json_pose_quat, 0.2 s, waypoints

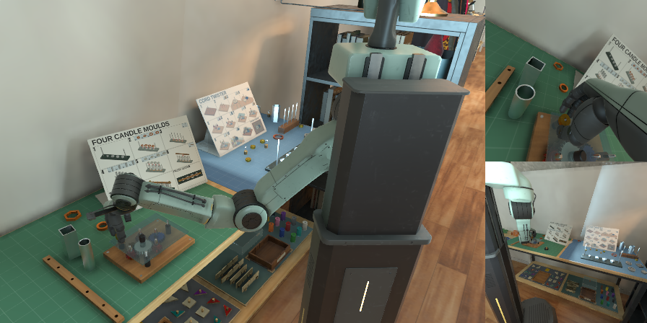R 91 687 77, 0 0 -100, 87 49 0, 27, tips 18 34 148, 32 79 150, 7 80 149, -13 51 70. Base. Camera -801 357 821, 88 -5 -47, -4 -100 3
{"arm": {"position": [0.091, 0.687, 0.077], "rotation": [0.001, 0.505, 0.863, -0.001], "gripper": 0.027, "thumb": [0.018, 0.034, 0.148], "index": [0.032, 0.079, 0.150], "middle": [0.007, 0.080, 0.149], "ring": [-0.013, 0.051, 0.070]}, "base": [0.000, 0.000, 0.000]}

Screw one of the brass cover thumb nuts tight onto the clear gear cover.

{"arm": {"position": [0.091, 0.686, 0.077], "rotation": [0.002, 0.356, 0.935, -0.001], "thumb": [0.019, 0.033, 0.148], "index": [0.031, 0.079, 0.150], "middle": [0.008, 0.079, 0.149], "ring": [-0.013, 0.050, 0.077]}}
